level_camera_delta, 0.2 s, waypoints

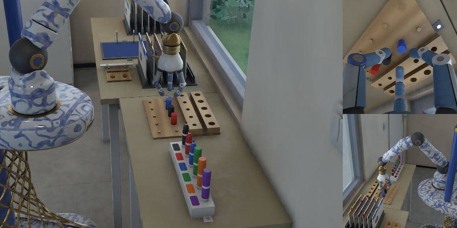R 13 791 1563, -2 100 -1, 89 2 46, 39, tips 0 -28 147, 24 14 146, -24 14 147. Base. Camera 867, 1 49 87, 100 -3 0

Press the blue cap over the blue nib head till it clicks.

R499515504501505500499t500501499i500500500m500500500 B500500500
